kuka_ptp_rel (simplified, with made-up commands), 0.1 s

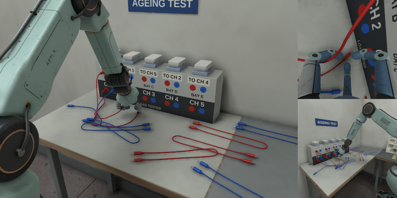R joints -17 34 107 -17 -9 69, 573 202 43, 56 25 -79, 71 -63 31, 26, tips 0 -21 133, 18 11 133, -18 10 132. Torso joints 218. Base. Camera -153 -468 546, 71 56 -43, 61 -79 -3

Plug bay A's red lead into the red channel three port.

PTP_REL {A1 0.59, A2 1.09, A3 -0.86, A4 -2.11, A5 -0.33, A6 1.68}
GRIP(19.9)
SET_thumb({thumb_x 0.0, thumb_y 2.9, thumb_z -1.5})
SET_index({index_x -3.6, index_y -2.0, index_z -2.0})
SET_middle({middle_x 4.3, middle_y -2.7, middle_z -1.9})
